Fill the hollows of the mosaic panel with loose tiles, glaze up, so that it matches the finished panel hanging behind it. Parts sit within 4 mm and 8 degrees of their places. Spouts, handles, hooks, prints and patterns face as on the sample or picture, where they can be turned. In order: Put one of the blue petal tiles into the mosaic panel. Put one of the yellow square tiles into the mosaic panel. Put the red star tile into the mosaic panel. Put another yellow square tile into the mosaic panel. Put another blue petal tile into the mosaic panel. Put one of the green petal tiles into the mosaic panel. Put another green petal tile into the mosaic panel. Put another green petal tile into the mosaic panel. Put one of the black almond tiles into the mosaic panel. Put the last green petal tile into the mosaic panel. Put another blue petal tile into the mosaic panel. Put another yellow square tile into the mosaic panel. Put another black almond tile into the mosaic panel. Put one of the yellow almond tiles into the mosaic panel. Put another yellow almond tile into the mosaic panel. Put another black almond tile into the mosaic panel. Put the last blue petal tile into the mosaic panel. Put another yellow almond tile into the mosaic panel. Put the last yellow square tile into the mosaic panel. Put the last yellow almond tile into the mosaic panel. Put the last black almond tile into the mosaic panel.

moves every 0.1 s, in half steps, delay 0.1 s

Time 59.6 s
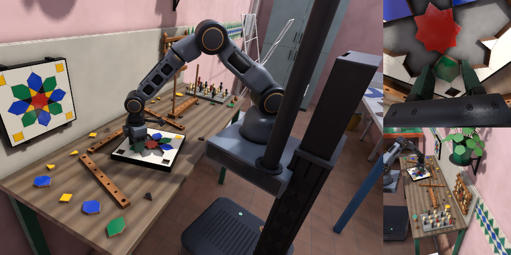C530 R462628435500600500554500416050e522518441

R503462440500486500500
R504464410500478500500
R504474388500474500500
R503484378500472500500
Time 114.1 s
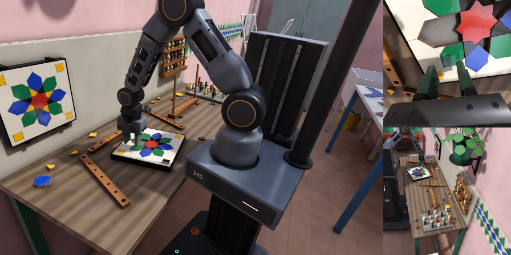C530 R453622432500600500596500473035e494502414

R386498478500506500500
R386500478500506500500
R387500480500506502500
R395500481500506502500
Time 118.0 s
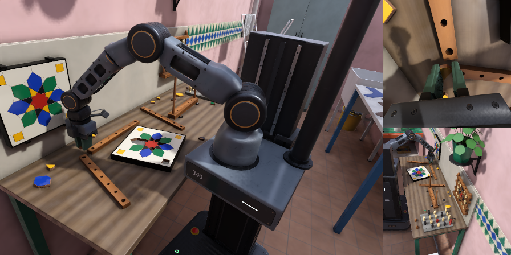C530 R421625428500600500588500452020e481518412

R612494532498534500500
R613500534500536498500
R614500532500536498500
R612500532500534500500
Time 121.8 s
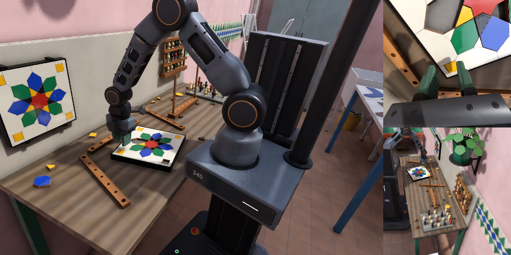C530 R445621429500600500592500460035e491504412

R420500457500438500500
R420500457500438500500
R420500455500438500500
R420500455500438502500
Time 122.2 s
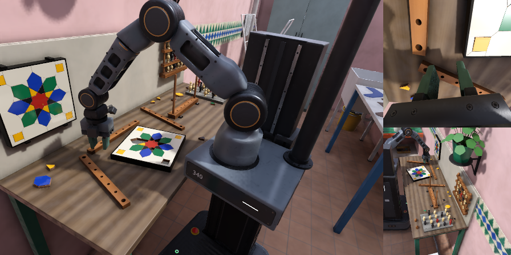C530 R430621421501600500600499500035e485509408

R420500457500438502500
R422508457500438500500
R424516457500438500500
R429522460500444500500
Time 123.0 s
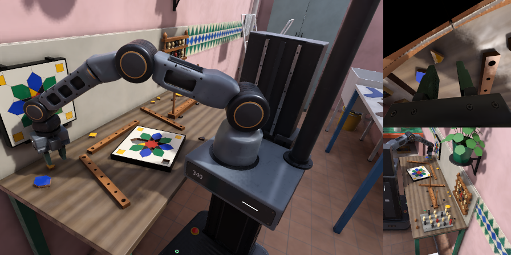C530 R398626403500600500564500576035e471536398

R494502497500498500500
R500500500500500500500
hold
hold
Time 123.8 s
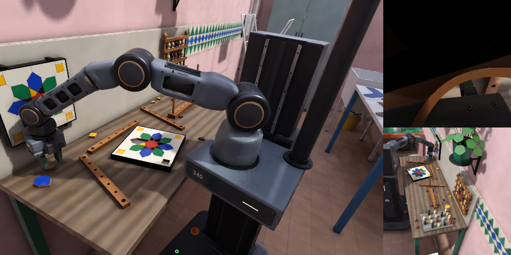C530 R397629402500600500563500578035e471539398

R500518500
R500510500
hold
hold
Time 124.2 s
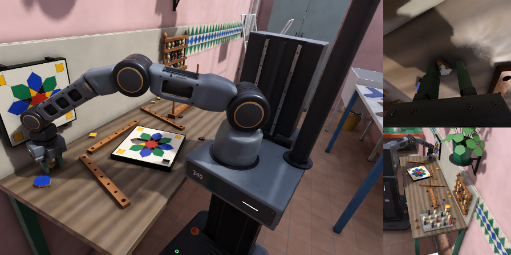C530 R397634402500600500564500577029e470542398

hold
hold
hold
hold
R506484505500502500500
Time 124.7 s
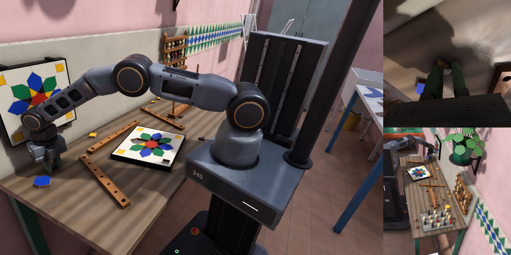C530 R397634403500600500563500577020e470542398

R517468512500506500500
R544460526500518500500
R570462542500528500500
R590470554500534500500
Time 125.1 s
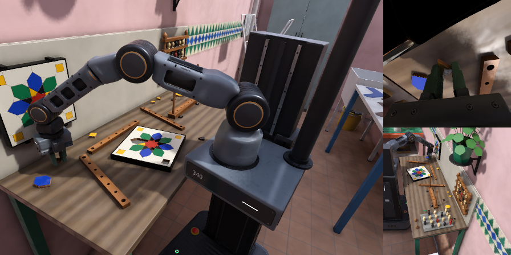C530 R405626408500600500572500569020e474528401

R597478559500540498500
R601490559500542498500
R603496561500542500500
R603500563500542500500
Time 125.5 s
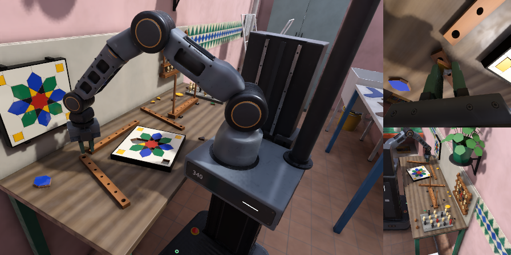C530 R427623421499600500590501544020e484512408

R601500563500540498500
R601502561500540498500
R603502561500542498500
R603502561500542500500
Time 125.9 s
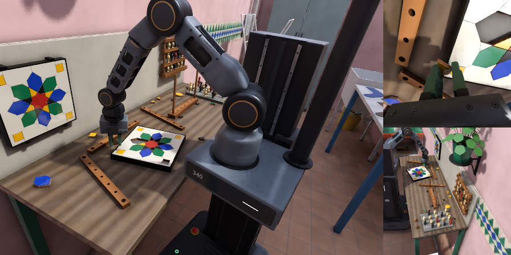C530 R446623433500600500598500519020e491505414

R601502561500540500500
R597504559500538498500
R588506554500536498500
R565510540500526498500
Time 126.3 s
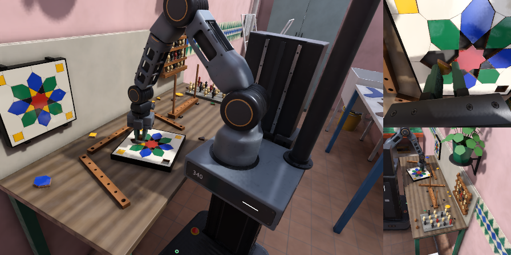C530 R467624446500600500599500489020e500500423

R540514526500516500500
R519510512
R504504504502502500500
hold
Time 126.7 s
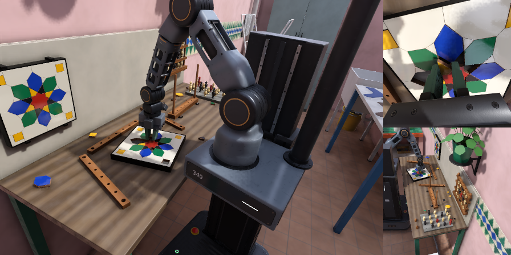C530 R475626451500600500598500478020e504500428

hold
hold
hold
R500504500
R500508500
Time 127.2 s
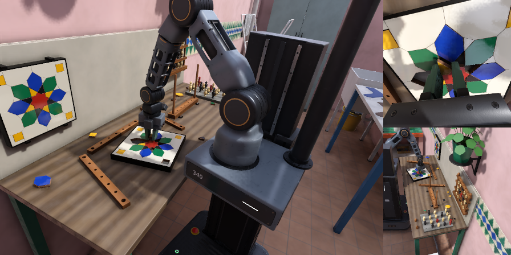C530 R475626451500600500598500478020e504500428

R500510500
R500512498
R500510498
R500506500
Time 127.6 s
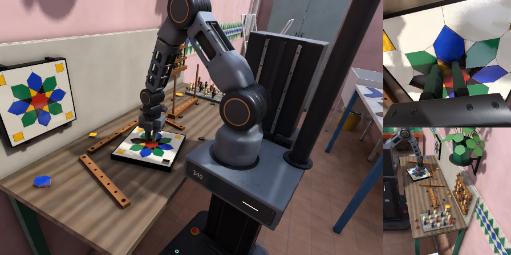C530 R475629450500600500598500478020e502502429

hold
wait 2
R500500500500500500510
R500500500500500500508
hold
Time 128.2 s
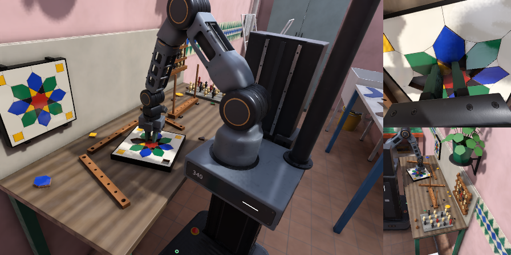C530 R475629450500600500598500478020e502502429

hold
hold
hold
hold
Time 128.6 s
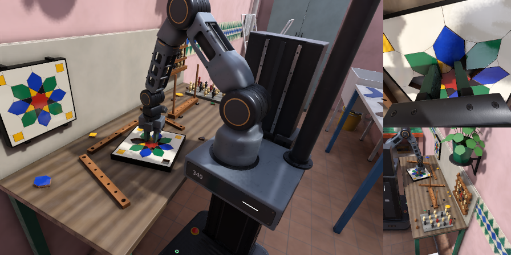C530 R475629450500600500598500478028e502502429

hold
R508488503500492500500
R518474506500482498507
R535470511500460498500
R553476515500440500500
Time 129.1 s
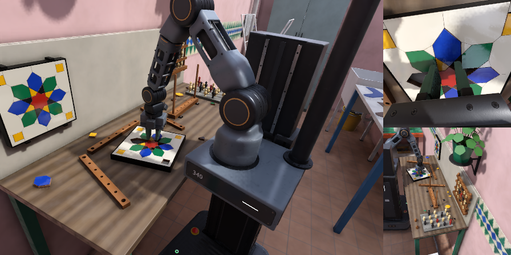C530 R477625451500600500599500488028e504500429

R566484520500426500500
R572490523500420498500
R572494523500416498500
R574498523500416498500
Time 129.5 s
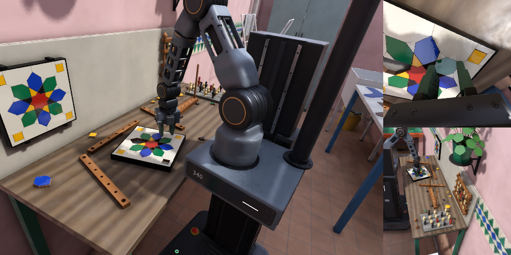C530 R494622456500600500587500549035e515495431

R574500523502416498500
R574502523502414498500
R574500523500416498500
R574500523500416498500
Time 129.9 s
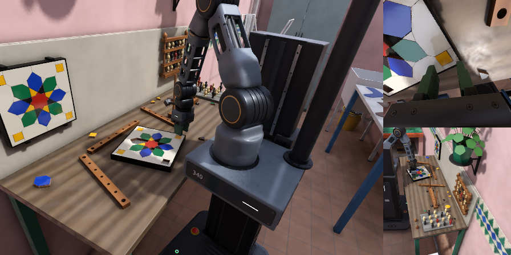C530 R510622461500600500541500591035e524493435

R574504523500416498500
R574510521500416498500
R568516520500420498500
R562518520502428498500
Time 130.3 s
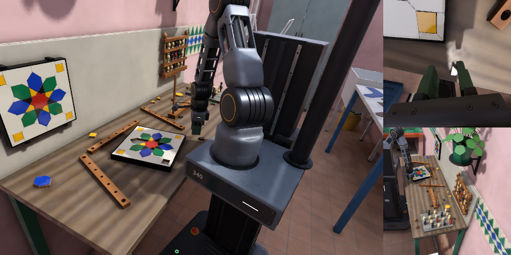C530 R525624466500600500481500598035e533494440

R547516514502446500500
R531510509500466500500
R516504505500482498500
hold
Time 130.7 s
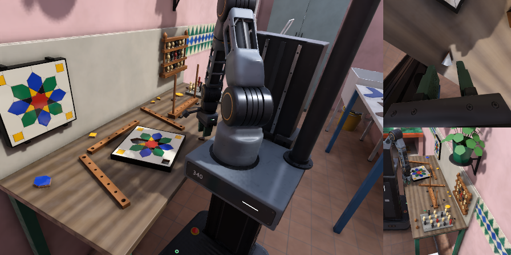C530 R532626468500600500454500589035e537496444

hold
hold
R492520495500496500500
R487538491500494500500
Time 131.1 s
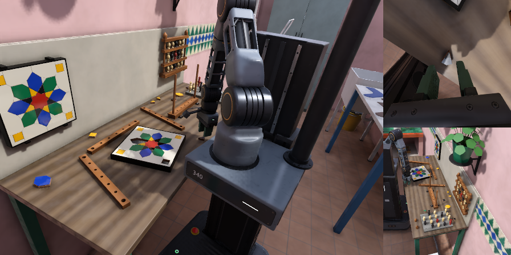C530 R532627468500600500454500589035e537496444

R489532493500496500500
R496518498500498500466
R500510500
R500506500
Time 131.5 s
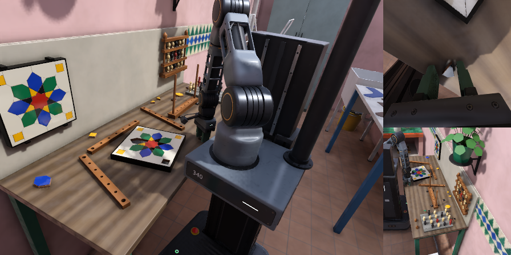C530 R530633467500600500451500587034e535500448

hold
hold
hold
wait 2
R492486497500504500500
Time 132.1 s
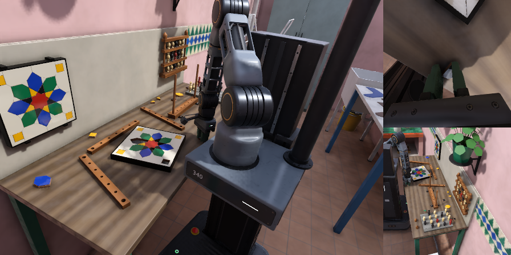C530 R530633467500600500451500587020e535501449

R478470494500508500500
R451458486500516500500
R424456479500524500500
R402472471500532502500
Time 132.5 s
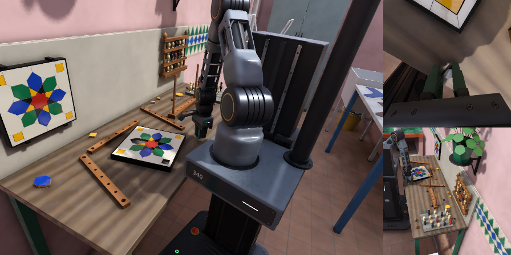C530 R525628466500600500457500590020e532497443

R391490466500536502500
R385498466498538502500
R383500465498538502500
R383500465500540502500
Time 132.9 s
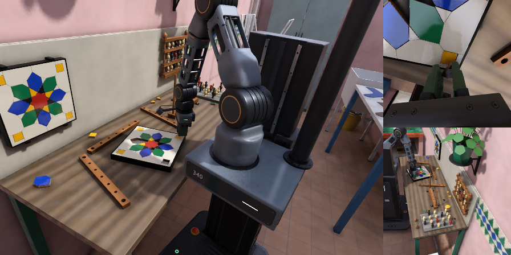C530 R500624458501600500485500599020e516495433

R385502466500540502500
R391502466498536502500
R402502471498532502500
R428508479500524502500
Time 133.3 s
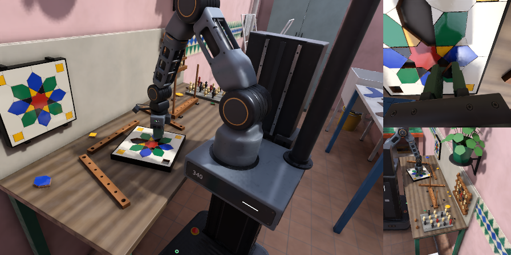C530 R479624451501600500509499600020e507498428

R455514486500516502500
R478510494
hold
hold
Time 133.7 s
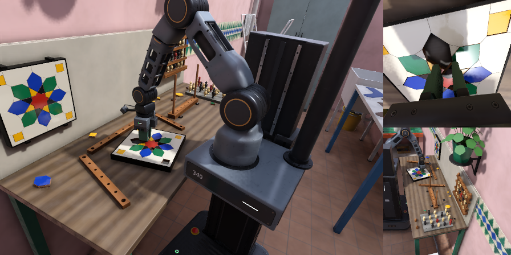C530 R468626448500600500522500598020e501501426

R500500500
hold
R500504502500502500500
R498510502
R498512502
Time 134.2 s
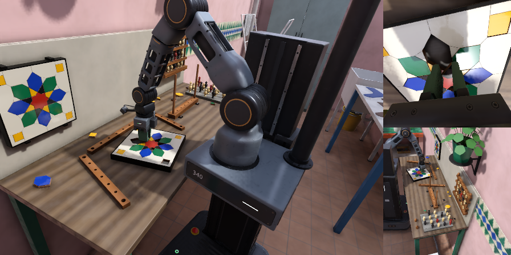C530 R468627448500600500523500597020e500502426

R500510500
R502508500
R500506500
R498504500
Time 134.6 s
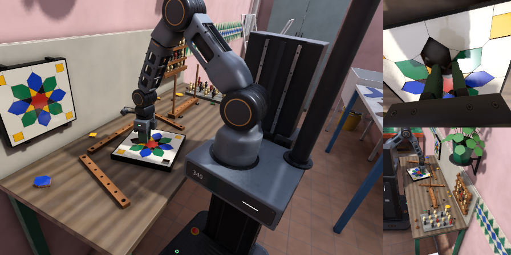C530 R468629448500600500523500597020e499503427

hold
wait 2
R502500500500500500510
R502500500500500500508
hold
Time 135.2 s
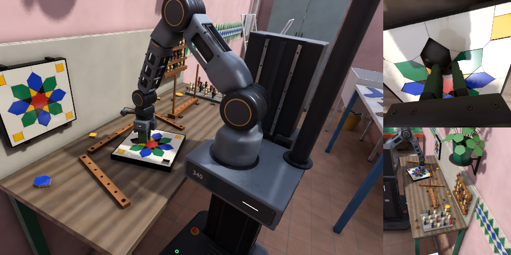C530 R468629448500600500523500597020e499504427

hold
hold
hold
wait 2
R493486493
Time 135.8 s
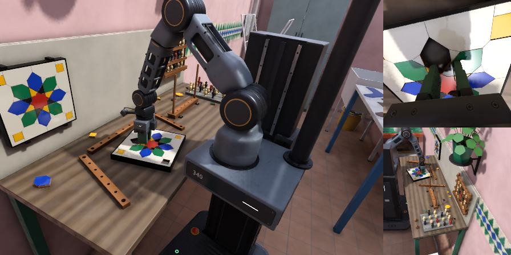C530 R468629448500600500523500597028e499504427

R481472484500502500530
R459466464500504500500
R437466444500504500500
R420472429500506500500
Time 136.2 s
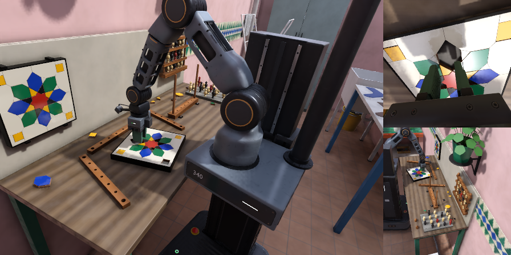C530 R460623441500600500525500597028e498500420

R413480422498508500500
R409490420498508500500
R409496418500508500500
R409500418500508500500
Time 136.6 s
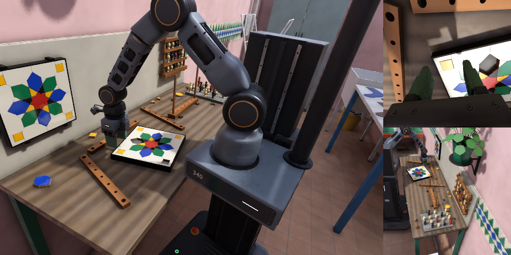C530 R443620426500600500530499595058e493502412

R409500418498508502500
R407500419498508502500
R407500419500506500500
R409504418500506500500
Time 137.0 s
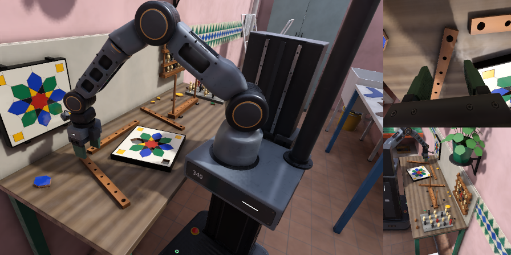C530 R421620406501600501536499593058e482512400

R411504420498508502500
R416506426498508502500
R424506433500506500500
R442506449500504500500
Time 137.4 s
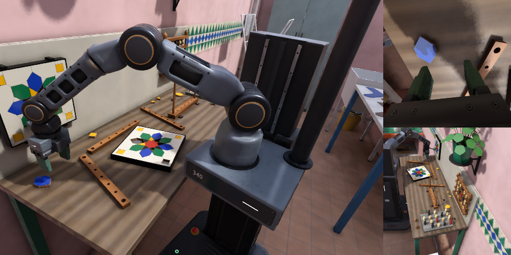C530 R403621390501600501541499591058e474527392

R463504469500504502500
R483502486
hold
hold
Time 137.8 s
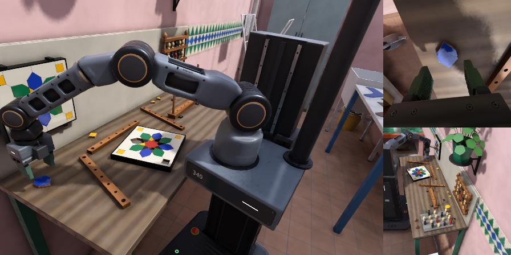C530 R398621385500600501543499590058e473532389

hold
hold
hold
R498520504
R495538506
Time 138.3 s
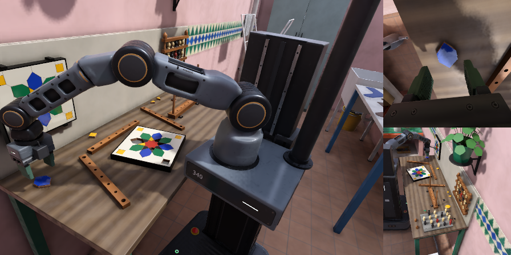C530 R398622385500600500543500591058e472533390

R498542504500502500500
R500534500
R500530500
R498528500500500500460
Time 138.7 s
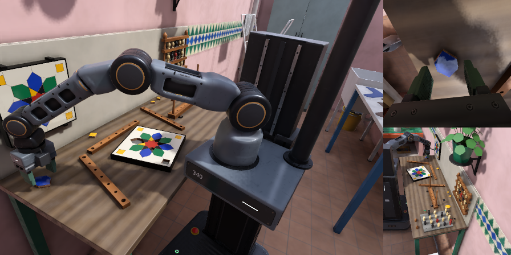C530 R398630386500600500543500590058e471539390

R500520500500500500460
R502512500500500500460
R500504500500500500460
R500500500500500500460
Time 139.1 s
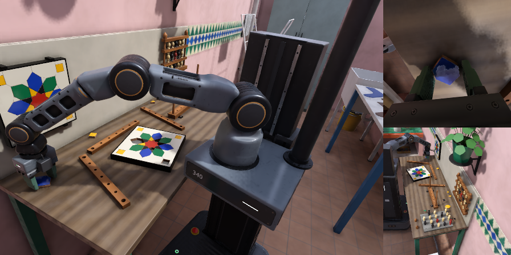C530 R397634386500600500543500590047e470541390

R500500500500500500490
R500500500500500500490
R500500500500500500490
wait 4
R507486507500498500500
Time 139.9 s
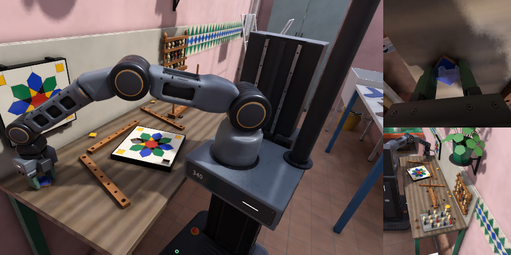C530 R397634386500600501543499590042e470541390

R520470518
R542460542500496500500
R567462564500494500500
R583472582500492500500
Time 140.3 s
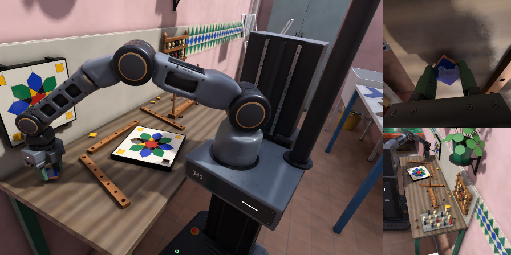C530 R404628392500600500541500591042e472532392

R590482588500490498500
R594492591500490498500
R594496591500490498500
R596498591500490498500
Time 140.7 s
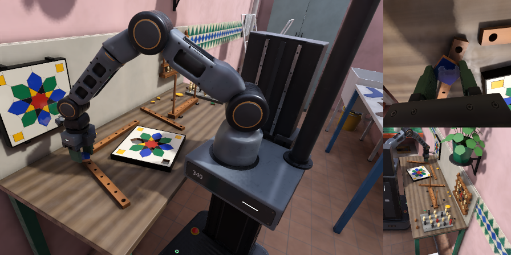C530 R426624414500600500534500594042e483512405

R594500593500490500500
R594502593500492500500
R594500591502492498500
R591500586502490498500
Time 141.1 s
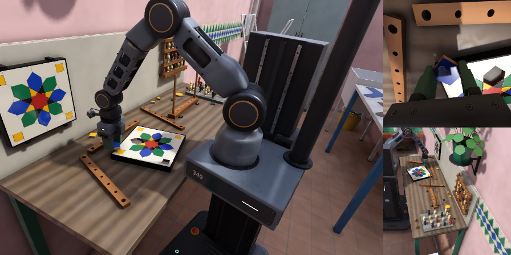C530 R446624434500600500527500596042e491505416

R581502580500490498500
R561508560500494500500
R537512539
R516510520502498498500
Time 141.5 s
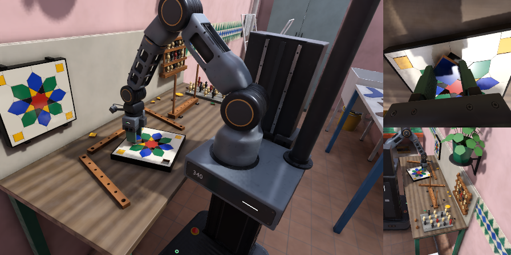C530 R460626446500600499523501597042e497503424

hold
hold
hold
R500504498
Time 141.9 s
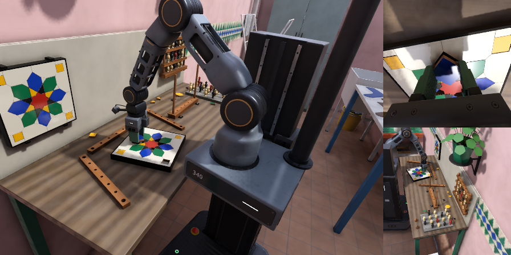C530 R460626447501600500522500598042e497504425

R500510498500502500500
R500512500
R500510500
R500508500
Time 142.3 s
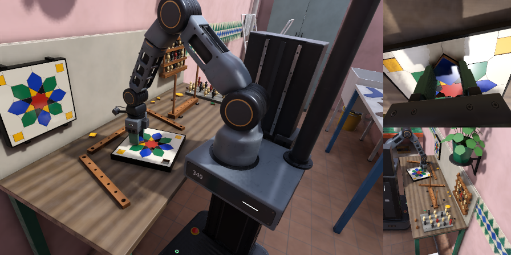C530 R460628447501600500523500597042e496505425

R500506500
hold
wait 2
R500500500500500500510
R500500500500500500508
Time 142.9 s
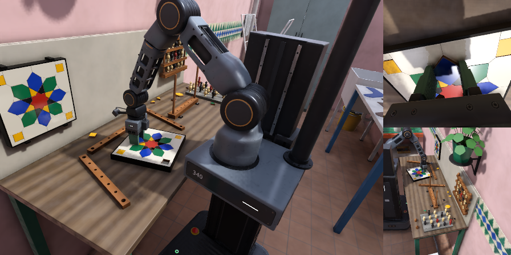C530 R460629447501600500523500597042e496506425

hold
hold
hold
hold
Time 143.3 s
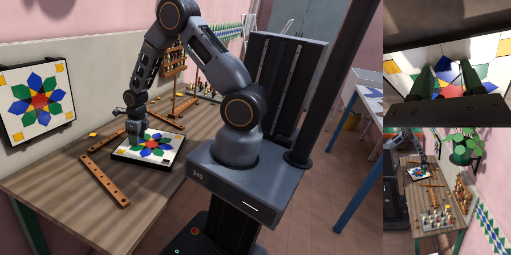C530 R460629447500600500523500597050e496506425

hold
hold
R501484490500498500500
R504466476500494500500
R506452450500486502500
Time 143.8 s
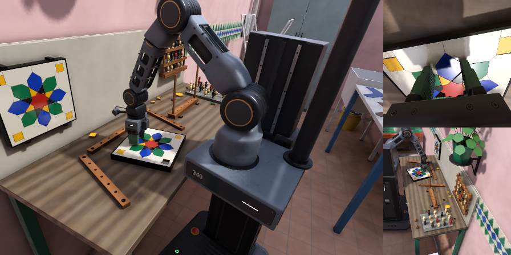C530 R461626445500600500521500598050e497503423

R511444423500478500500
R515436405500474500500
R517434397500474500500
R515436399498474500500
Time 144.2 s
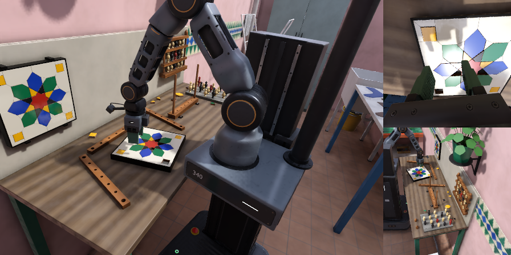C530 R463614429500600501505499600050e503494414

R512442409498476500500
R510456431498482498500
R508472455498488498500
R502488478498494500500
